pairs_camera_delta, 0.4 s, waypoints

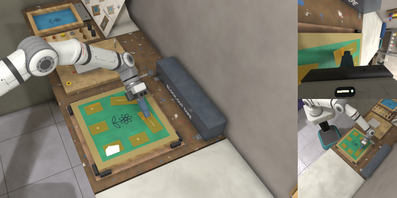R -8 61 1224, 42 91 3, 37 -14 -92, 0. Base. Camera 990, 3 -68 -74

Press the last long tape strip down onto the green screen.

position x=-23 y=-20 z=+26 rotation rx=+1.1 ry=-1.0 rz=+0.6 | base forward=+0 left=+0 turn_left=+0.0
